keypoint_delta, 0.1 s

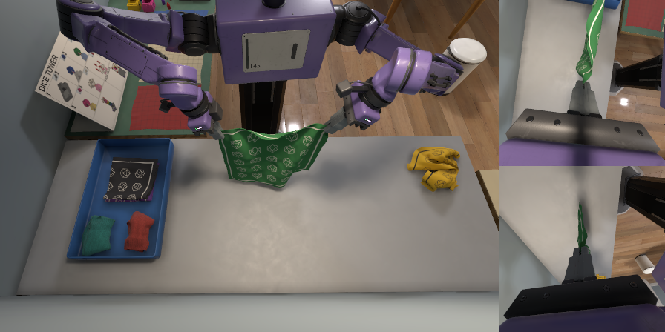R -94 624 386, 29 96 0, 1 0 100, 2. L 200 572 371, -45 89 -2, 2 3 100, 2. Base. Camera 1757, -1 91 42, 100 1 0

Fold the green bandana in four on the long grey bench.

R516460513462507495464507504 L505509508499498509498499509 B500500500
